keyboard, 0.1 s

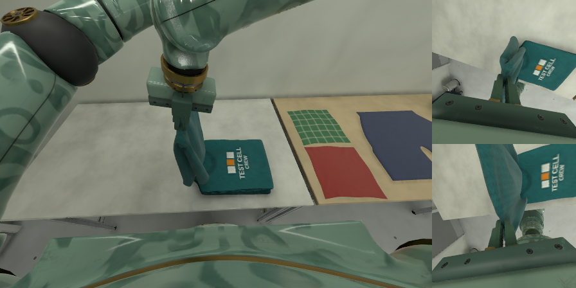R -83 249 235, -25 97 7, 97 24 7, 6. L -95 249 416, -24 96 -15, 97 24 2, 7. Base. Head -3 54. Camera 676, 0 81 58, 100 0 0

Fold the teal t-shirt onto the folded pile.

R> a7 r1 x2 L> a7 s1 x2 B 0 -7 0.0
